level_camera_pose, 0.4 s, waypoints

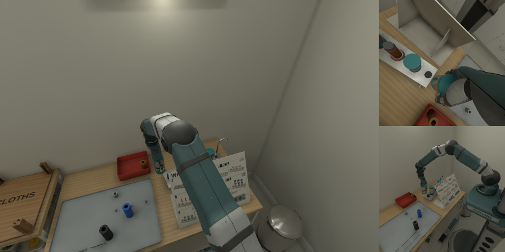R -177 721 636, -17 82 55, 25 58 -78, 70, tips 12 41 125, 23 124 115, 4 129 120. Base. Camera 940, 0 62 78, 100 0 0
R456680409483582555525558422070t500500500i500500500m500500500 B500500500

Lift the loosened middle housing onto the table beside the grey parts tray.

R433696399475582552537558427054t501505498i500496503
